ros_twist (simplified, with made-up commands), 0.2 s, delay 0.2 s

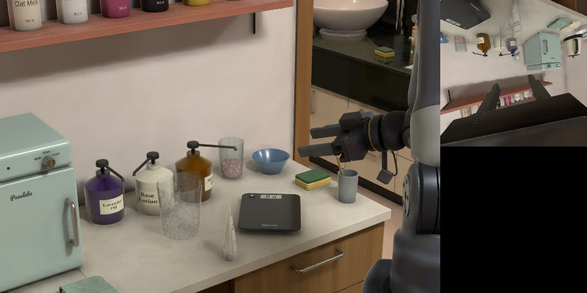R 290 -303 293, 91 -28 -29, 23 96 -18, 62. Camera 176 1042 827, 20 -91 -37, -98 -21 -2

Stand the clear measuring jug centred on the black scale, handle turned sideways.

twist: {linear: {x: 0.142, y: -0.019, z: 0.016}, angular: {x: -0.25, y: 0.97, z: 0.08}}
gripper: {position: 0.062}
